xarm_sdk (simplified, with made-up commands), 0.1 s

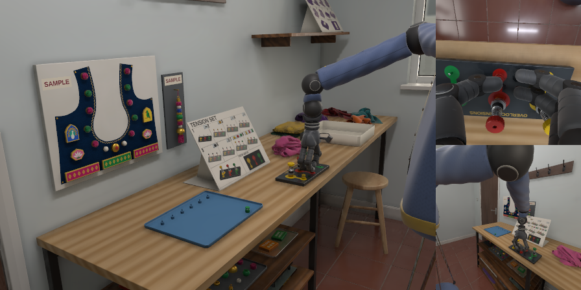R 671 -535 36, 0 0 -100, -3 100 0, 17, tips 0 -20 157, 15 20 159, -15 20 160. Camera 3 915 581, 61 -75 -26, -78 -62 -4
arm.set_servo_cartesian([671.4, -534.9, 36.5, -179.8, 0.0, -178.3])
arm.set_gripper_position(97)
arm.move_thumb(0.0, -20.4, 157.1)
arm.move_index(15.2, 19.6, 159.4)
arm.move_middle(-15.2, 19.5, 159.9)

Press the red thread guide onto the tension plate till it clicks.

arm.set_servo_cartesian([670.5, -534.4, 29.1, -180.0, -0.1, -178.2])
arm.set_gripper_position(103)
arm.move_thumb(0.0, -20.9, 158.3)
arm.move_index(15.2, 19.6, 160.4)
arm.move_middle(-15.2, 19.6, 159.9)
